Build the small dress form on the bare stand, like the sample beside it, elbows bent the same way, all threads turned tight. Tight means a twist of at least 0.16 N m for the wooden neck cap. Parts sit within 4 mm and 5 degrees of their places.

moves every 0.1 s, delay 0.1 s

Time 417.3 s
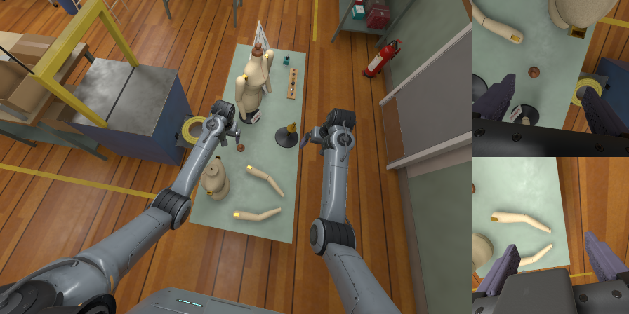C569 R586682332500600499598500482094e567637244 L491691347500600500402500518094e455637263

hold
R500497500 L500497500
R500491500e500491500 L500491500e500491500
R500486500e500484500 L500486500e500484500
R500486501e500484500 L500486501e500484500
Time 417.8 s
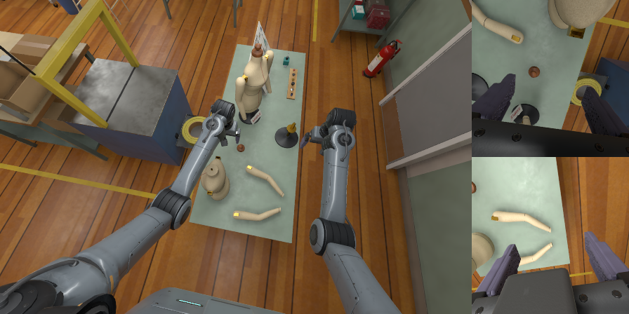C569 R584679330500600499598500481094e565636242 L489689345500600500402500519094e453637261

R500493500e500491500 L500493500e500491500
hold
hold
hold
R500499500
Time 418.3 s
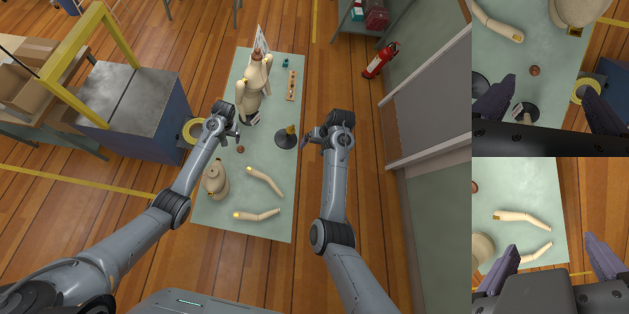C568 R584680332500600499598500481094e565635245 L489689348500600500402500519094e453635265

L500499500500500500490
L497498493500499500500
L494495484500497500500
L489492472501495500500
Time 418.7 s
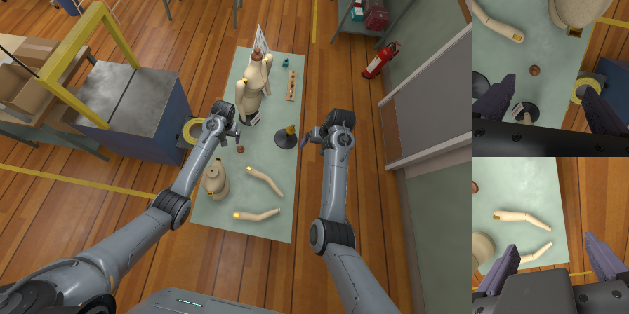C568 R584680332500600500598500481094e565635245 L489688347500600500402500518092e452636263

L486488462502493500500
L483486455501492500500
L483485454501491500500
L483486455501491500500
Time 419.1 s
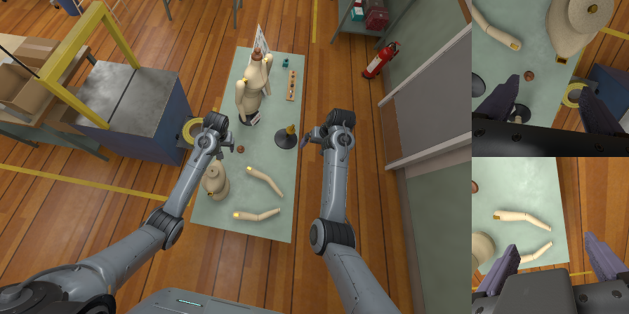C568 R584680332500600499598500481094e565635245 L483683331500600503400500509084e445644249

L483486455500492500500
L485488462500493500500
L489491472500495501500
L494495485500497501500
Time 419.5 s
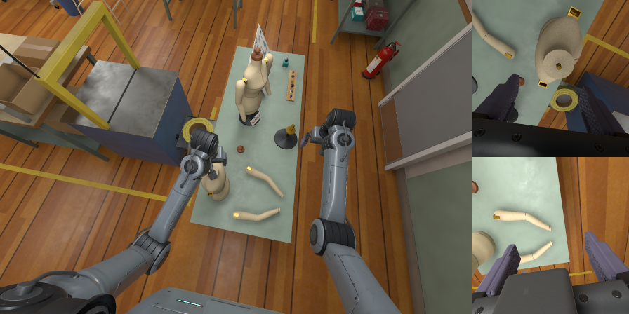C568 R584680332500600499598500481094e565635245 L476677313500600504400501496084e435649234

L498498495
L500500499
hold
hold
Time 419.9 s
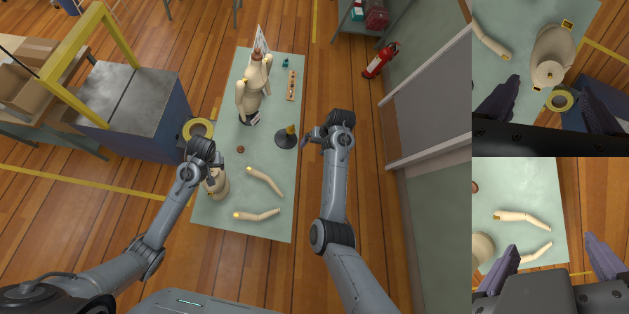C568 R584680332500600499598500481094e565635245 L474676309499600504400500493084e433650231

L500508500
L501518501500500499500
L501526501
L500529501
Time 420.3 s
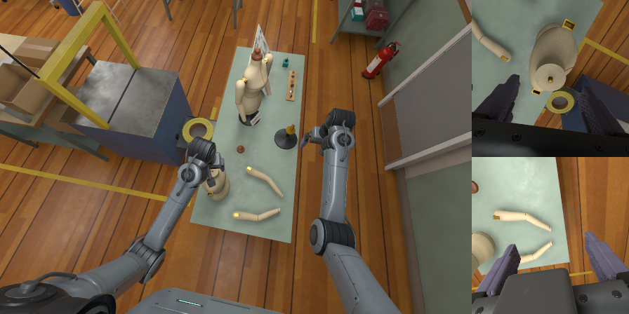C568 R584680332500600499598500481094e565635245 L474681309500600504400500493084e433650230

L499527501
L500524501
L500518501
L500512501
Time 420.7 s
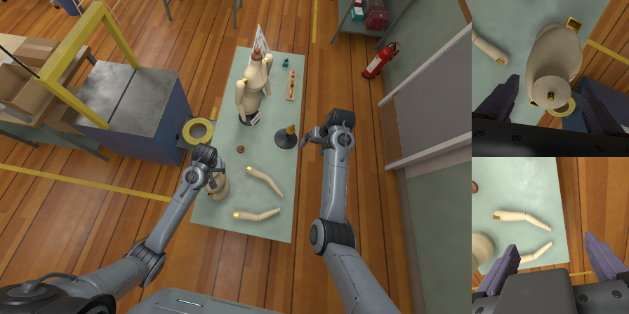C568 R584680332500600499598500481094e565635245 L474693309500600504400500494084e433650227

L500506500
hold
hold
L499500501500500500460
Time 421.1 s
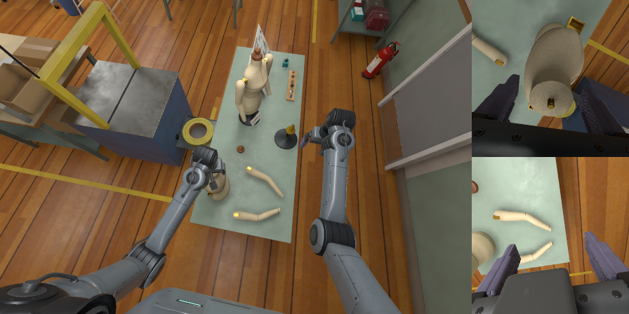C568 R584680332500600499598500481094e565635245 L474695309500600504400500493084e433650227

L500500501500500500460
L500500500500500500460
hold
hold
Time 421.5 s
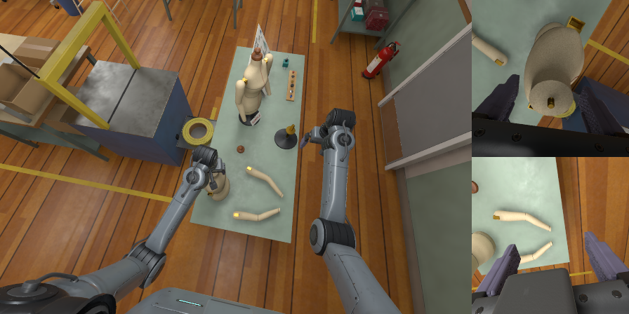C568 R584680332500600499598500481094e565635245 L474695309500600504400500494077e433650227

L500499500500500500460
L500500500500500500460
L500500500500500500490
L500498500500500500490
L500494500500500500490
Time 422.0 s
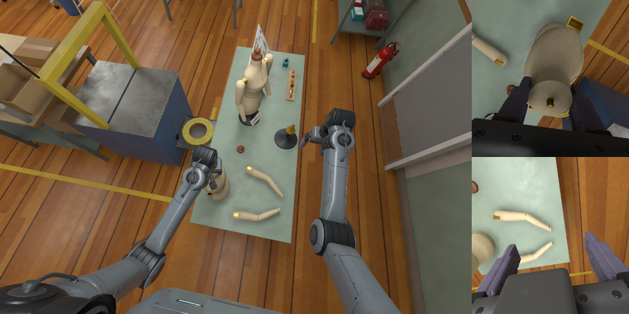C568 R584680332500600499598500481094e565635245 L474695309500600504400501494053e433650227

L500487500
L501477502
L501471502
L500476501
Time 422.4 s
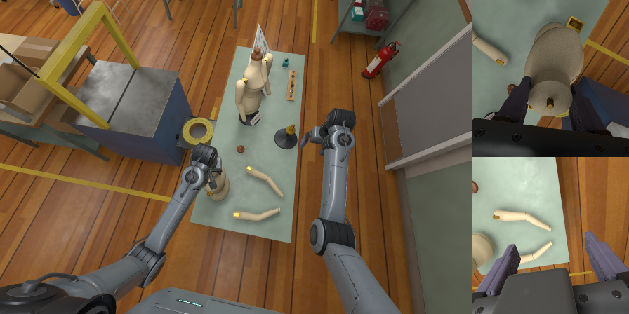C568 R584680332500600499598500481094e565635245 L474690309500600504400500493053e433650228

L500486500
L500493500
hold
hold
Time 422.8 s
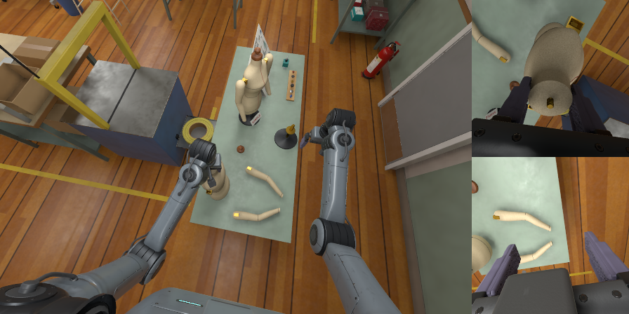C568 R584680332500600499598500481094e565635245 L474684309500600504400500494053e433650229

hold
L500497504500497500500
L500495508500492500500
L501493514501487500500
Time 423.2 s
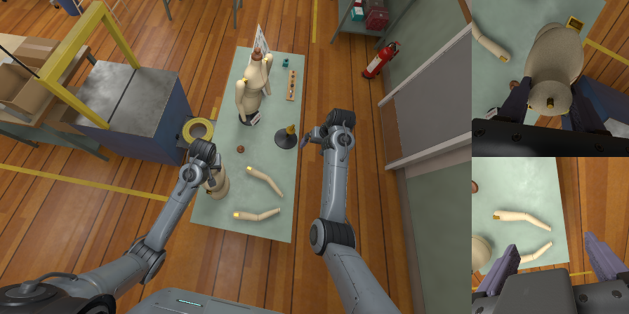C568 R584680332500600499598500481094e565635245 L474684310500600504400500492053e433650230

L501493517501484500500
L501492519500483500500
L501492519500482501500
L501492519501482500500
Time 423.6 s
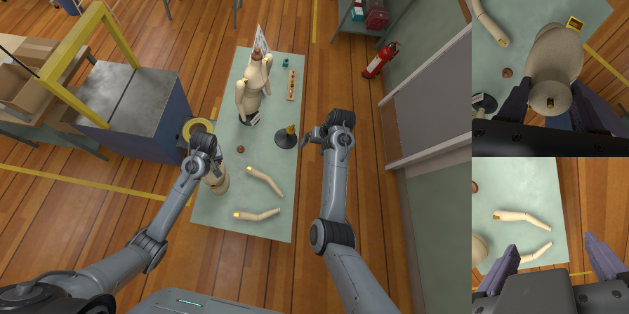C568 R584680332500600499598500481094e565635245 L474682317499600504405501469053e434649237

L500492519501482500500
L501492518500482500500
L501492519500483500500
L501492519501483500500
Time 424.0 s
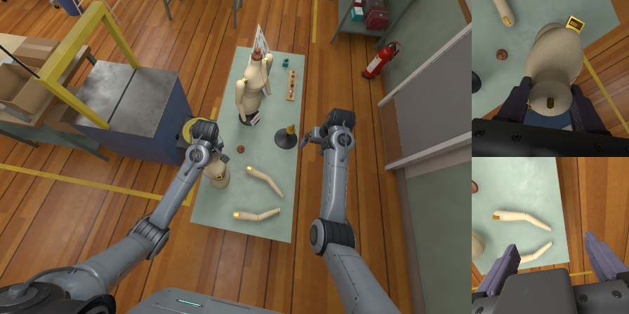C568 R584680332500600499598500481094e565635245 L475679325498600503417500444053e435646246

L500492518501482500500
L500492518500482500500
L501492519500482500500
L501491519501482500500
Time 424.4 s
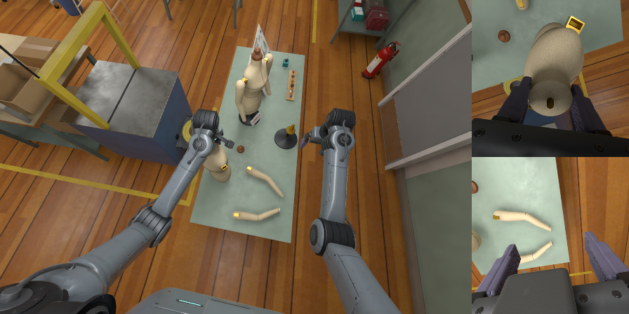C568 R584680332500600499598500481094e565635245 L475676333497600503436500423053e437643254

L501491519501483500500
L501492518500483500500
L501492518500482500500
L500492519500482501500
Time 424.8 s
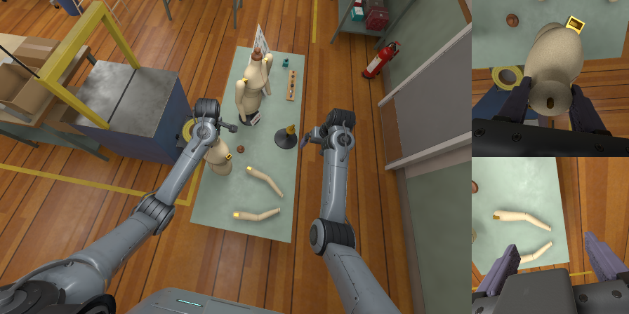C568 R584680332500600499598500481094e565635245 L476674341496600502459500409053e440639262

L500492519500483501500
L501491519501482500500
L501492518501482499500
L501492518500482500500
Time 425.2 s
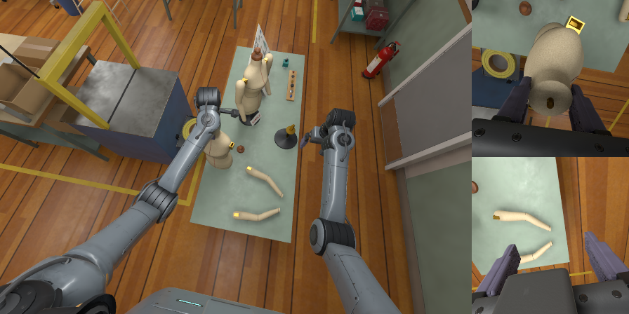C568 R584680332500600499598500481094e565635245 L476671349496600501486500401053e443634270

L501492519500483501500
L501491519501483500500
L501491518501482500500
L501492518500482500500
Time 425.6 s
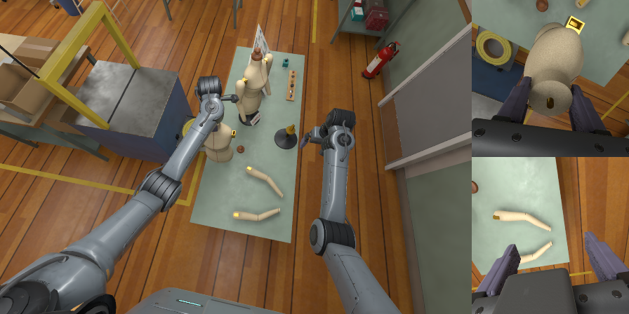C568 R584680332500600499598500481094e565635245 L476669357495600500513501401053e447627277

L501491519500483500500
L501491520500482500500
L502492518500483500500
L501493515501486500500
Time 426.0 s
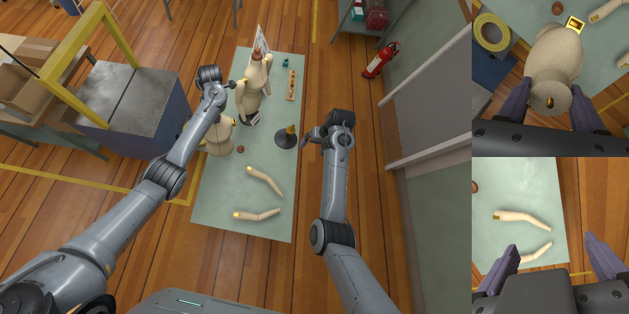C568 R584680332500600499598500481094e565635245 L477666365496600498540500408053e452618284

L501494510501491500500
L500496505500495500500
hold
hold
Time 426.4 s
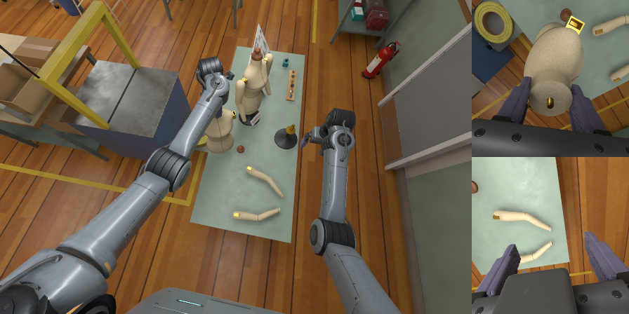C568 R584680332500600499598500481094e565635245 L477664370496600498554501416053e456612287

hold
B501500496
B503499485
B505498469
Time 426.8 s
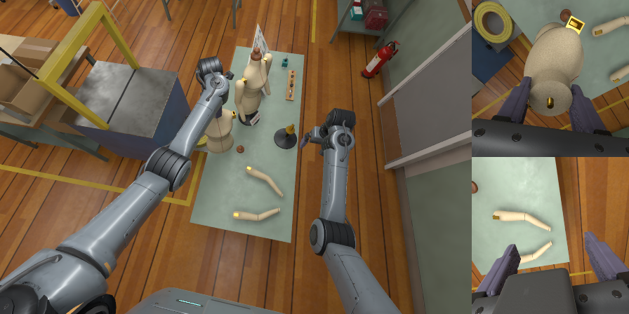C568 R585680332500600499598500481094e565635245 L478664370496600498553501416053e456612287

B507497454
B510497443
B511496436
B512496433
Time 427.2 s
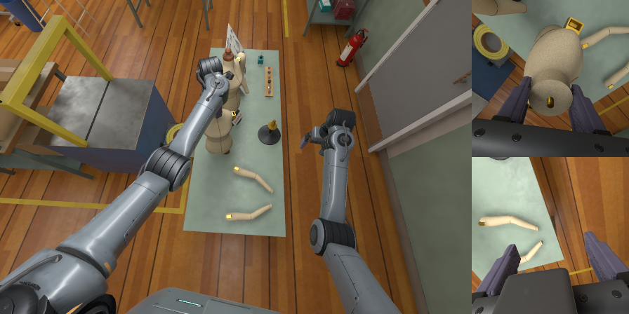C568 R586678330500600499598500479094e564633244 L480663369496600498552501415053e455611286

B511496434
L500498500499500500500 B510497439
B509497448
B507498462
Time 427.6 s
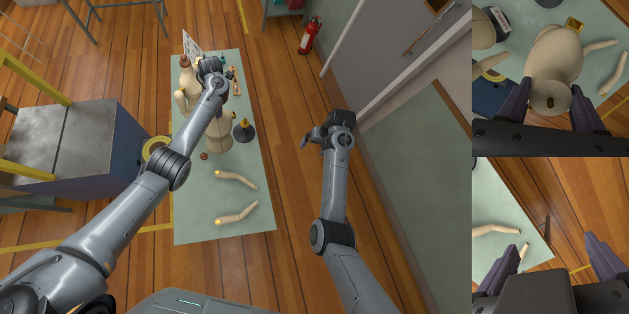C568 R588679333500600500598500480094e567634246 L481664371496600498553500415053e457611288

B504499477
B501500490
B502500489
L499498501 B504500475
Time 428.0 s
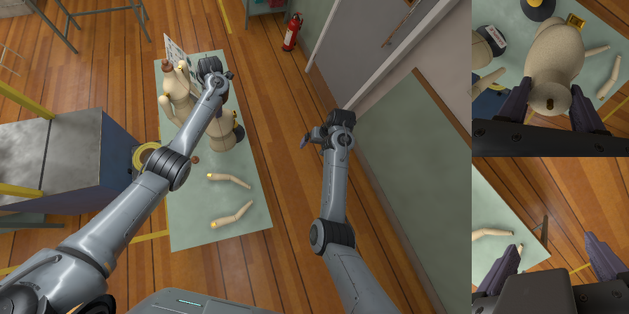C569 R580680333500600500598500481094e560635246 L473665371496600498553500415053e452613289

B507501458
B510501445
B512501437
B513501433
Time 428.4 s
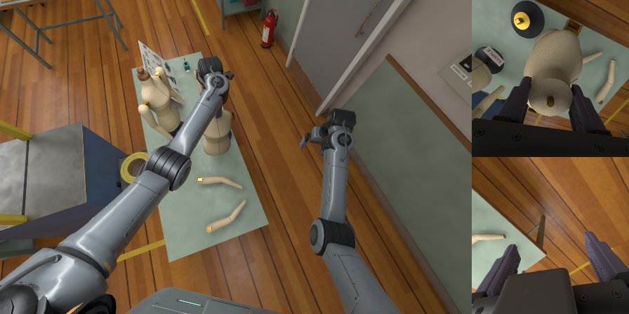C569 R587680331500600499598500478094e564635245 L481665371496600498551500414053e455612288

B512501433
B511501437
B510501446
B508500458
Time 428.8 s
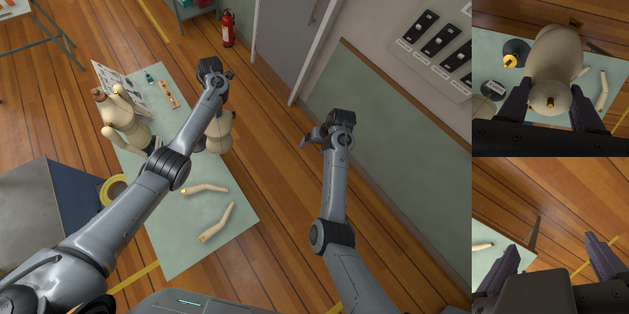C568 R586681331500600500598500479094e564637245 L480666371496600498552500414053e455614288

B505500474
B502500490
hold
hold
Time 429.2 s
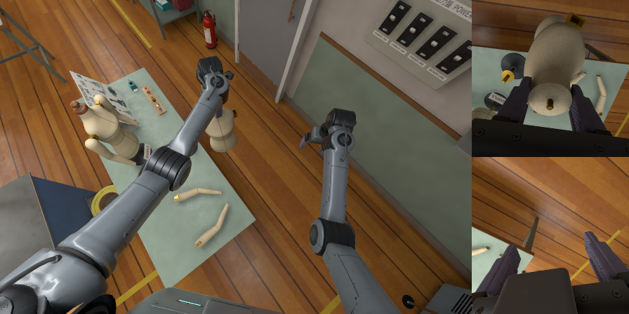C569 R585680330500600500598500481094e566635242 L478665367496600498554500416053e458612285

hold
hold
L493495502500496500500
L485492503500492500500
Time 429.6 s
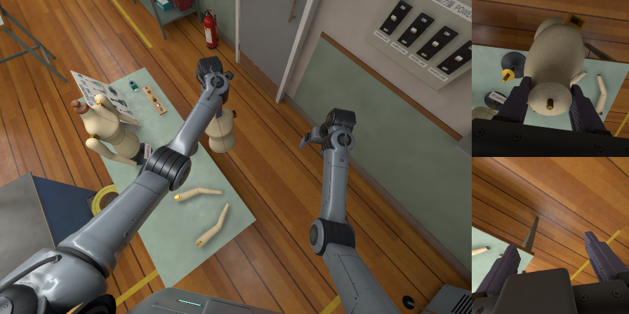C569 R586680330500600499598500481094e567635242 L478665367496600497555500416053e458612285

L476488506501487500500
L471486507501483500500
L468485507500482500500
L467485507500482500500
